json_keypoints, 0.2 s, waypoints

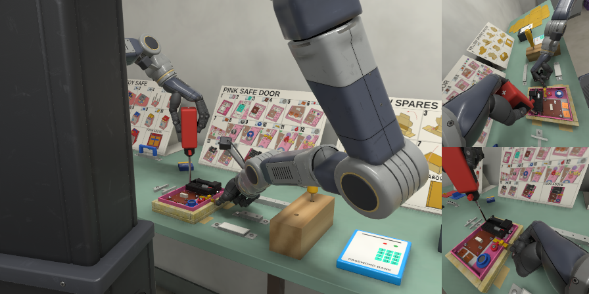R 475 -9 28, 9 66 -74, 99 -14 0, 0, tips 21 44 81, 17 47 124, 6 44 75, -10 40 66, -22 39 60. L 553 100 201, -10 -3 -99, -16 99 -2, 34, tips 21 -24 124, 19 -75 126, 3 -72 126, -12 -59 119, -28 -84 110. Base. Camera -414 -250 428, 93 25 -27, 26 -97 -1
{"right": {"points": [463.4, -88.6, 116.7, 464.7, -7.6, 27.7, 484.5, -10.3, 27.7], "thumb": [20.9, 43.8, 80.6], "index": [17.3, 47.0, 124.3], "middle": [6.0, 43.6, 74.6], "ring": [-9.9, 40.4, 65.9], "little": [-22.4, 38.7, 60.2]}, "left": {"points": [564.9, 103.9, 320.0, 548.9, 126.8, 200.1, 557.7, 73.0, 201.1], "thumb": [20.8, -24.2, 124.2], "index": [18.7, -75.1, 125.7], "middle": [3.2, -72.1, 125.6], "ring": [-12.1, -58.5, 118.9], "little": [-27.8, -84.2, 109.8]}, "base": [0.0, 0.0, 0.000]}

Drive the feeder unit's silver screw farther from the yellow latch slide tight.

{"right": {"points": [462.9, -87.8, 117.0, 464.3, -6.7, 28.0, 484.1, -9.5, 28.0], "thumb": [20.8, 44.0, 80.7], "index": [16.7, 48.6, 125.3], "middle": [6.1, 43.6, 74.5], "ring": [-9.9, 39.7, 66.1], "little": [-22.9, 38.7, 61.0]}, "left": {"points": [565.0, 105.8, 323.1, 546.9, 118.4, 203.5, 560.4, 80.9, 204.1], "thumb": [8.3, -63.0, 107.2], "index": [19.9, -44.0, 116.7], "middle": [4.2, -59.0, 121.4], "ring": [-11.2, -59.4, 119.1], "little": [-27.7, -84.4, 109.8]}, "base": [0.0, -0.3, 0.001]}
